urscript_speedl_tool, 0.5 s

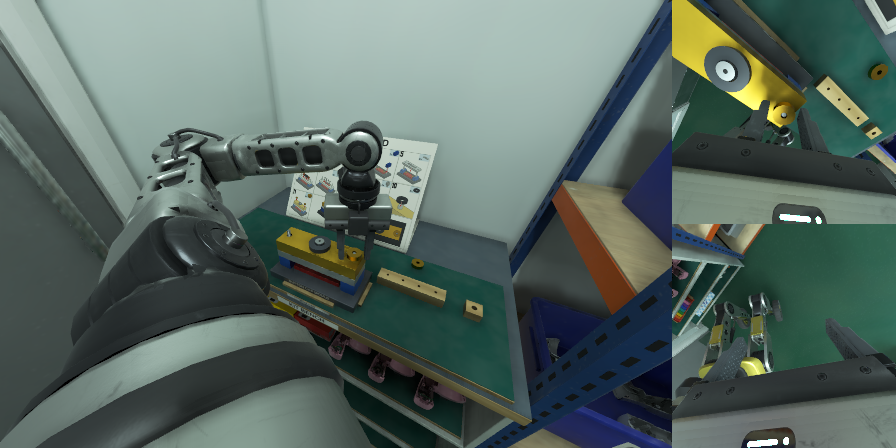R 294 198 -257, 0 100 0, 53 0 -85, 110. L 36 305 333, 0 100 0, 100 0 -2, 40. Base. Head 58 35. Camera 1251, 0 58 82, 100 0 0

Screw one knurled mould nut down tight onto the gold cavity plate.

speedl(in_tool([0.000, 0.000, 0.000, 0.00, 0.00, 0.00]), a=5) # right
rq_move(0) # right
speedl(in_tool([0.000, 0.000, 0.000, 0.00, 0.00, -0.50]), a=5) # left
rq_move(255) # left
set_base([0.000, 0.000, 0.000])
set_head([0.00, 0.00])
